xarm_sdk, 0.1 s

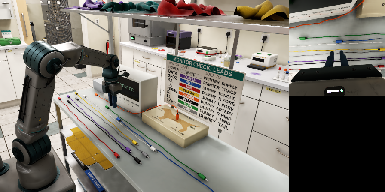R 461 46 958, 3 -1 -100, 4 -100 1, 19. Base. Camera -20 -827 1437, 56 72 -40, 79 -61 1
arm.set_servo_cartesian([460.7, 45.7, 958.5, 179.6, -1.6, 2.5])
arm.set_gripper_position(144)
base.move(0.0, 0.0, 0.0)

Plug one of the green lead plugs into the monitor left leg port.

arm.set_servo_cartesian([459.2, 62.5, 953.4, 179.6, -5.1, 12.0])
